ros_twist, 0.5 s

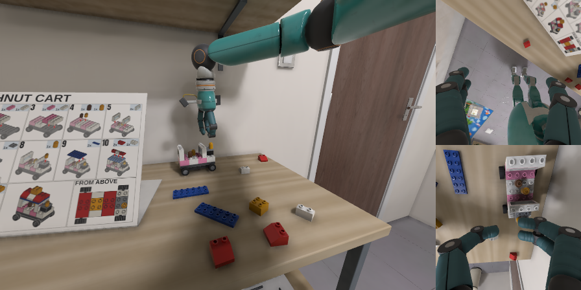R 542 -403 133, 5 -9 -99, 90 -43 8, 28, tips 0 -23 129, 12 22 131, -12 22 131. L 456 221 342, 0 0 -100, 0 -100 0, 126, tips 0 75 145, 12 -74 147, -12 -74 147. Base. Head -46 15. Camera 170 -67 238, 67 -69 -27, -72 -70 0

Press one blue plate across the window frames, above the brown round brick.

right_twist: {linear: {x: -0.117, y: 0.201, z: -0.116}, angular: {x: 0.17, y: 0.08, z: -0.13}}
right_gripper: {position: 0.029}
right_thumb: {thumb_x: 0.000, thumb_y: 0.000, thumb_z: 0.000}
right_index: {index_x: 0.000, index_y: 0.000, index_z: 0.000}
right_middle: {middle_x: 0.000, middle_y: 0.000, middle_z: 0.000}
left_twist: {linear: {x: 0.000, y: 0.000, z: 0.000}, angular: {x: 0.00, y: 0.00, z: 0.00}}
left_gripper: {position: 0.126}
left_thumb: {thumb_x: 0.000, thumb_y: 0.000, thumb_z: 0.000}
left_index: {index_x: 0.000, index_y: 0.000, index_z: 0.000}
left_middle: {middle_x: 0.000, middle_y: 0.000, middle_z: 0.000}
cmd_vel: {linear: {x: 0.000, y: 0.000}, angular: {z: 0.000}}
head: {pan: 0.00, tilt: 0.00}
